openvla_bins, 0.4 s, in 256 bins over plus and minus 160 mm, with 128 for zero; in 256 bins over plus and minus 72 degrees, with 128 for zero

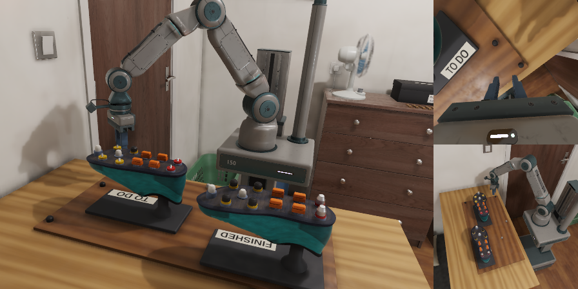R -315 11 1026, -6 93 35, -60 -32 73, 28. Base. Camera 1334, 6 -93 -36

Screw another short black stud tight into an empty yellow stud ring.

103 165 171 131 90 113 65 128 128 128
